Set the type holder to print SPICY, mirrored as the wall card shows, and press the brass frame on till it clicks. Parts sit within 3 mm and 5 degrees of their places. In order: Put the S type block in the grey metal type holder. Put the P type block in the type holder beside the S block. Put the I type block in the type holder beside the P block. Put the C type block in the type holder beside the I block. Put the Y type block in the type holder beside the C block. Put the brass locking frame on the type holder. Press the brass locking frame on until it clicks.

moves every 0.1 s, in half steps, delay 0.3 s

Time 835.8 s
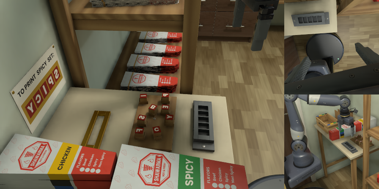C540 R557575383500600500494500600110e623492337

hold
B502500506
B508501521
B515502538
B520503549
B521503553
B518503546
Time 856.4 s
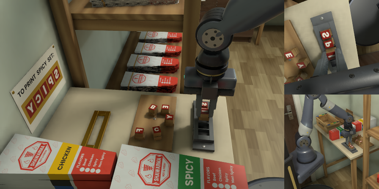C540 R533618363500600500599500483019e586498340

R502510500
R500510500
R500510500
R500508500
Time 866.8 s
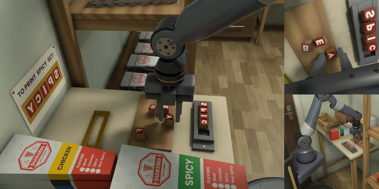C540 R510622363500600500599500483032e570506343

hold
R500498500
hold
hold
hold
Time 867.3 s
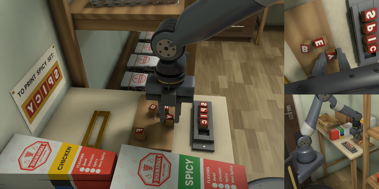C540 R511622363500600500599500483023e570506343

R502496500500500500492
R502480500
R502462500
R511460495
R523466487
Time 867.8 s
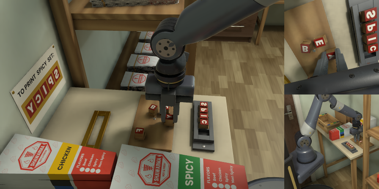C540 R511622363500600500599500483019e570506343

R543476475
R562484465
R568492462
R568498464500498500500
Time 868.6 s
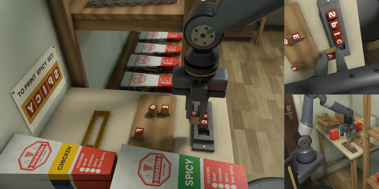C540 R527612354500600500599501483019e588497336

R500518502
hold
R500500500
hold
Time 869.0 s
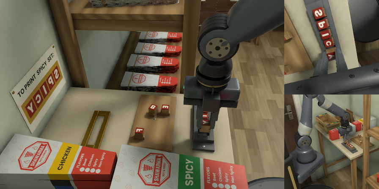C540 R531617352500600500599500484019e587497336

hold
R500500500
R500502500
R500506500
R500510500
R500510500
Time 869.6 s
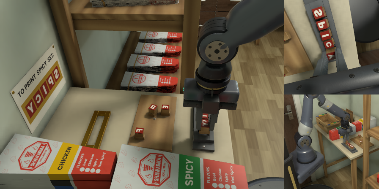C540 R531618352500600500599500484019e586498336

R502510500
R502510500
R500510500
R500506500
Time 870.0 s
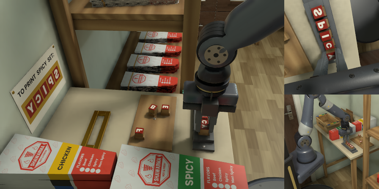C540 R531620352500600500599500484019e585498336

hold
hold
R502500500500500500510
hold
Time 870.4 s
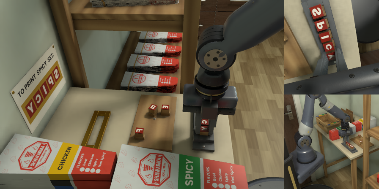C540 R531622352500600500599500484019e583499337

hold
hold
R500496502
R500484502
R498472500500500500531
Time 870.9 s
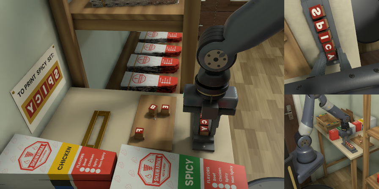C540 R531622352500600500599500484029e583499337

R488468501
R472468505
R445474508
R419484511500498500500
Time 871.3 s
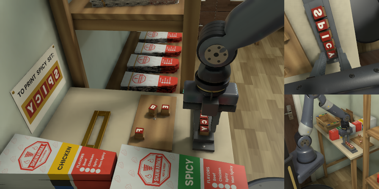C540 R531619352500600500599500484029e586498336

R407494513
R405498515
R405500515
R405500515
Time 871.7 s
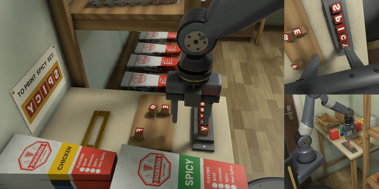C540 R522614353500600500599500484060e581500337

R405500513500498500500
R405500513
R403500515500498502500
R405498515
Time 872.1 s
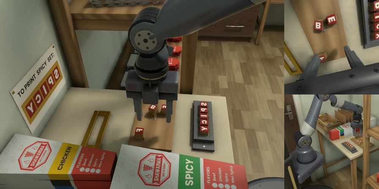C540 R498613357500600500599500485060e566508340

R409498512
R415502512
R437512509
R460522507500498502500
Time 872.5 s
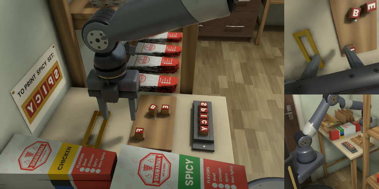C540 R476613360501600500599499486060e552521342

R482514504
hold
hold
R502498500
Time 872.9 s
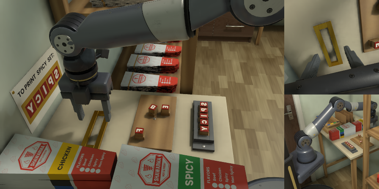C540 R462616362500600500599500487060e541534344

R502502500
R502510500
R502522500
R502532502
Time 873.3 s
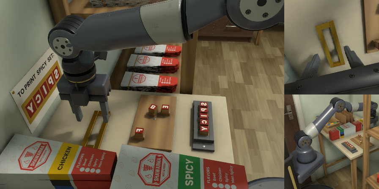C540 R461617362500600500599500487060e541535344

R502534502
R504528502
R502518500
R502510500
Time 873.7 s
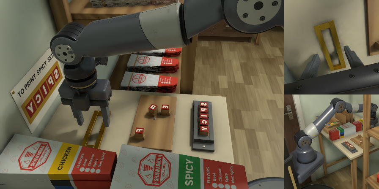C540 R461622362500600500599500487060e540537344

R502506500
R502502500
hold
R502498500500502500476
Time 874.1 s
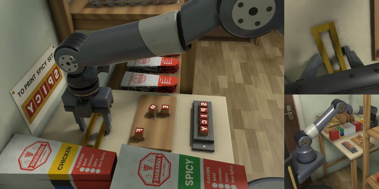C540 R461627362500600500599500487060e539539344

hold
R502498500500500500500
hold
R502496500
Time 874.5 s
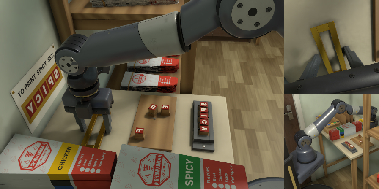C540 R461627362500600500599500487060e539539344

R502484500
R502470500
R502460500
R504456500
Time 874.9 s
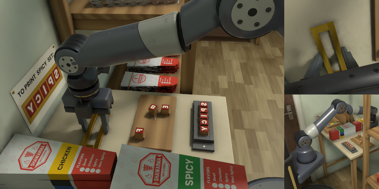C540 R461627362500600500599500486047e539539344

R514460500
R530466501
R559478501
R585486500
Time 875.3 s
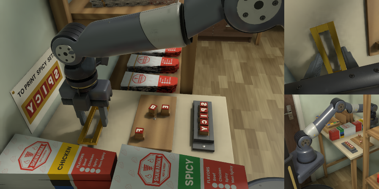C540 R462620362500600500599500486047e541536344

R597492501500502500500
R599496501
R603498500
R601498501
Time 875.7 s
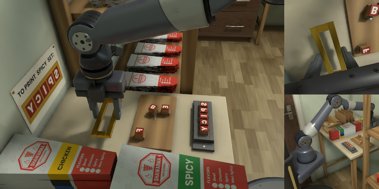C540 R473615362500600500599500486047e550523343

R601498501500502498500
R601498501
R601498501
R599498501
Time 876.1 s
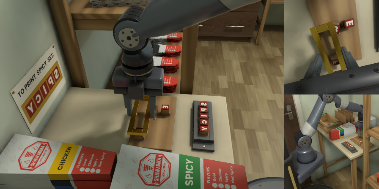C540 R495615362499600500599501485047e564510342

R597498501500502500500
R591498502
R566508500
R540516499
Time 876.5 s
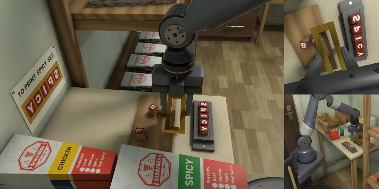C540 R517615363500600500599500485047e578502341

R518512500
hold
hold
hold
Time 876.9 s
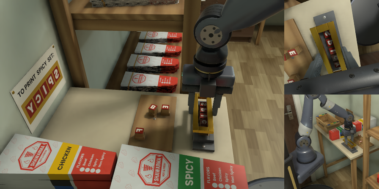C540 R532617363500600500599500484047e587498340

hold
hold
R498500500
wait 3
R502500502
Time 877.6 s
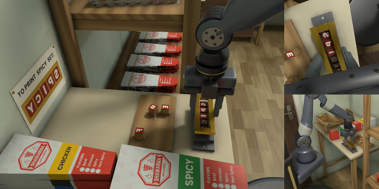C540 R533617363500600500599500484047e587498340

R502502502
R502506500
R502510500
R502510500
R502510500
R502510500
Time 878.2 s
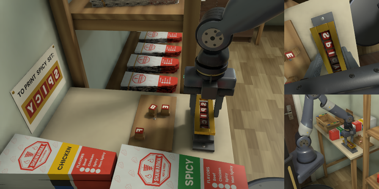C540 R533618363500600500599500484047e586498340

R500510500
R500508500
hold
hold
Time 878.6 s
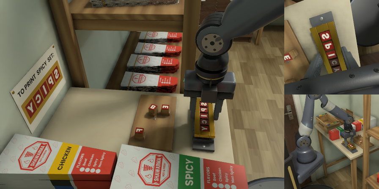C540 R533620363500600500599500484047e585499341

R502500500500500500510
R502500500500500500509
hold
hold
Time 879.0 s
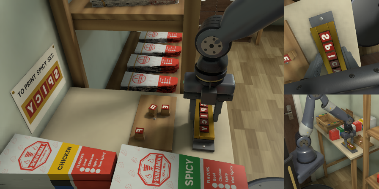C540 R533622363500600500599500484047e584499341

R500498500
R500494500
R500490500
R500488500
R500488500
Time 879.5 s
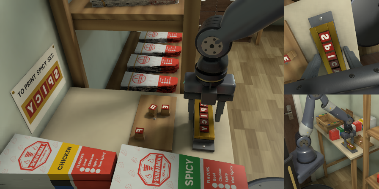C540 R533622363500600500599500484056e584499341

R500492500
hold
hold
R502500500500500500474
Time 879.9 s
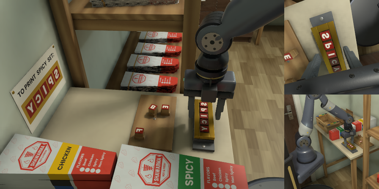C540 R533620363500600500599500484056e585498341

hold
hold
hold
hold
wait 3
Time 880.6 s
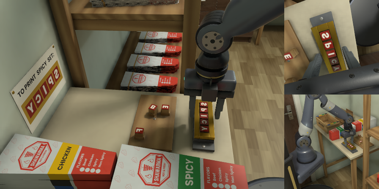C540 R533619363500600500599500484052e586498341

R500500500
R500506500
R500510500
R500510500
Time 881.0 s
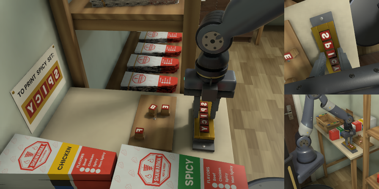C540 R533619363500600500599500484030e586498341

R500514500
R500518500
R500522500
R500528500
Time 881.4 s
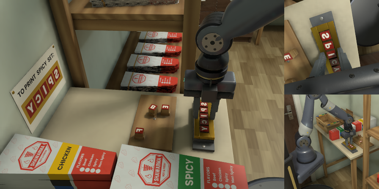C540 R533620363500600500599500484030e585499341

R500530502
R498500500
hold
R500502502
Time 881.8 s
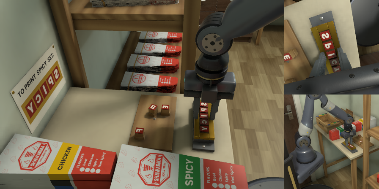C540 R533620363500600500599500484030e584499341

hold
hold
hold
R502486502
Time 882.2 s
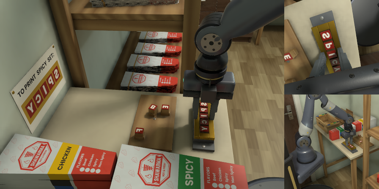C540 R532620363500600500599500484030e585499341

R504470502500500500515
R506450497
R511436495500500500525
R521430492
R527428489500502500520
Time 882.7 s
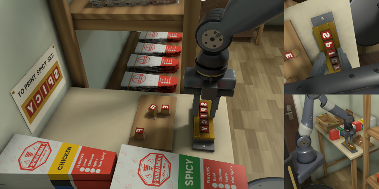C540 R533617363500600500599500484035e587498340

R531438488
R531450488500500498512
R525466489
R517480492
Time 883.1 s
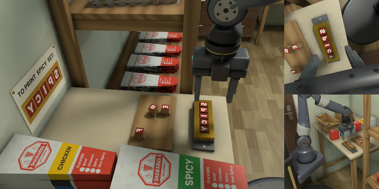C540 R537602361499600500599501483069e600494335

hold
R502500500
hold
hold
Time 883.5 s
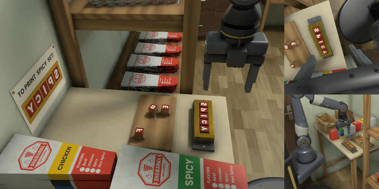C540 R542594359500600500599500483081e609492331

hold
hold
hold
hold
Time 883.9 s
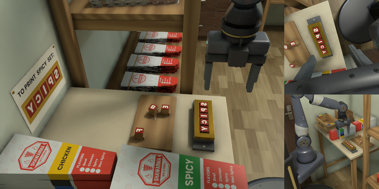C540 R543594359500600500599500483081e610492331

hold
hold
hold
hold
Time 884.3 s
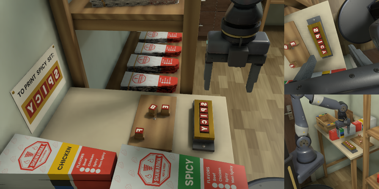C540 R543594359500600500599500483081e610492331

done
